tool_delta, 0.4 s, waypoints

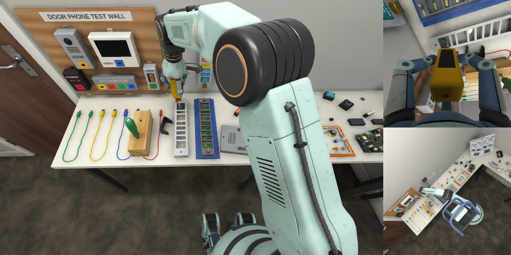R -61 515 508, -1 100 5, -69 3 -72, 40, tips 0 -30 145, 26 14 145, -22 11 146. Base. Camera 682, 0 85 52, 100 0 0

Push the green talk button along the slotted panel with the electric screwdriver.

R498493499500500500485t501530484i469471474m517489492 B500500500
